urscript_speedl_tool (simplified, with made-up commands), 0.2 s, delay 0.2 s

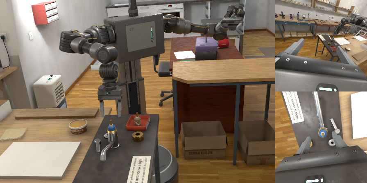R -177 626 1284, -4 96 -28, -99 -1 10, 71. L 490 350 1740, -55 17 -82, -83 4 56, 110. Base. Camera 800, -3 37 93, 100 8 0

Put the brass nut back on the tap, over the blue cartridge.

right: speedl(in_tool([-0.089, -0.178, 0.049, 0.01, -0.26, -0.21]), a=5)
right: rq_move(91)
left: speedl(in_tool([0.000, 0.000, 0.000, 0.00, 0.00, 0.00]), a=5)
left: rq_move(0)
set_base([0.000, 0.000, 0.00])
